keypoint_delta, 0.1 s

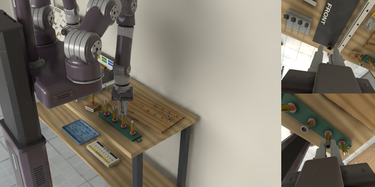R -80 896 1329, 0 100 0, 100 0 -2, 15. L -351 767 1735, 0 100 0, 83 0 -55, 27. Base. Camera 1749, 0 52 86, 100 0 0

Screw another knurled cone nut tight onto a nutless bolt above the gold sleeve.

R500501499518499509483499492 L500500500 B500500500
